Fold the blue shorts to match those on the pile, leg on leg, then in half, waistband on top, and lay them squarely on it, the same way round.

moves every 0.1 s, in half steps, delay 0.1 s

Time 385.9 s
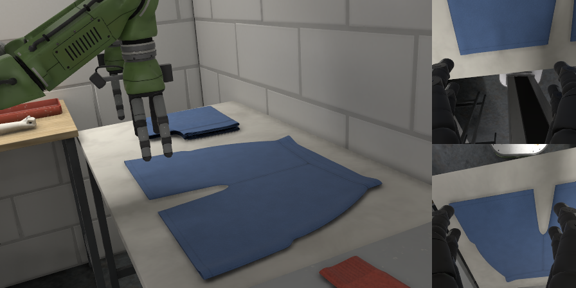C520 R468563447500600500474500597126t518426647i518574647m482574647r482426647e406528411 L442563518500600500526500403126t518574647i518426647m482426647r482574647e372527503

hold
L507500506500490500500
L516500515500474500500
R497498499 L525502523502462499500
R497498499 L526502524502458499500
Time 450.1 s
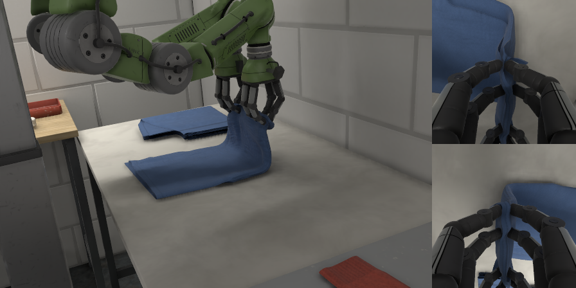C520 R524577518500600501412501453006t518492644i518513647m482509646r482491645e471533463 L508577547500600500588500547000t518507647i518491647m482498644r482518644e434537537

R467478480 L466476483
R472482483 L471480485
R478484487 L476484488
R486490490 L485492495
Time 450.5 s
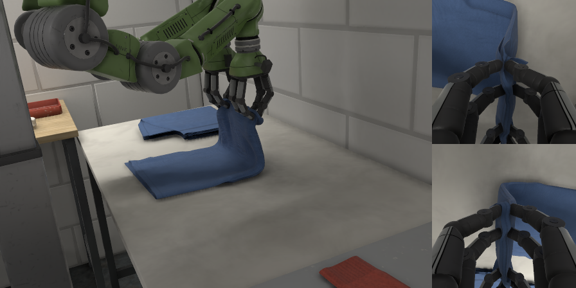C520 R518573515500600501412501453006t518492644i518513647m482509646r482491645e467531460 L501573543500600500588500547000t518507647i518491647m482498644r482518644e429535536

L493496498
hold
hold
hold
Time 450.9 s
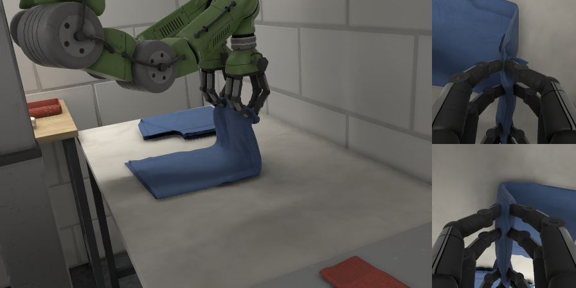C520 R517572514500600501412500453006t518492644i518513647m482509646r482491645e467531459 L500572543500600500588500547000t518507647i518491647m482498644r482518644e428535536

hold
hold
R492498495 L490498497
R486498492 L485498495
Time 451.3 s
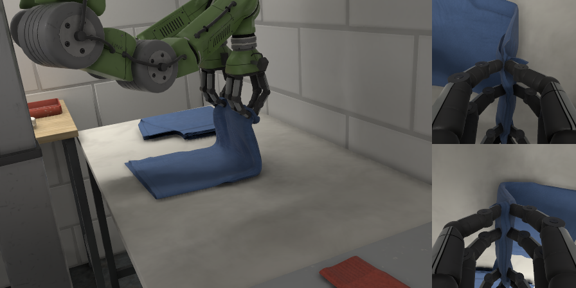C520 R517572514500600500412500453006t518492644i518513647m482509646r482491645e467531459 L500572542500600500588500547000t518507647i518491647m482498644r482518644e428535536

R481498488 L479498491
R477498485e493502492 L477498489e477492496
R475500484e483502483 L472500487e471488496
R472502483 L471500485
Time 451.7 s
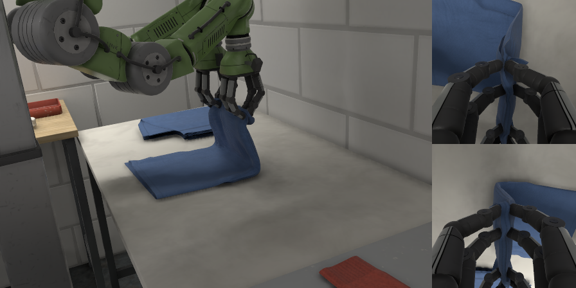C520 R512572511500600501412500453006t518492644i518513647m482509646r482491645e464531456 L495572540500600500588500547000t518507647i518491647m482498644r482518644e423534535

R468504482 L468502484
R467504480 L466502483
R464504479 L463504482
R462508478 L461506482
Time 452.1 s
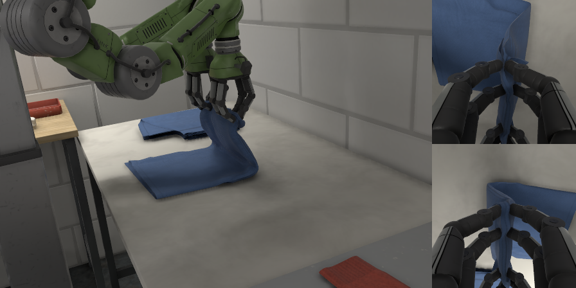C520 R506572508500600501412500453006t518492644i518513647m482509646r482491645e459532451 L489572537500600500588500547000t518507647i518491647m482498644r482518644e416534535

R462510478 L459510481
R461512476 L458512479
R459516477 L458516479
R457520476 L458518479
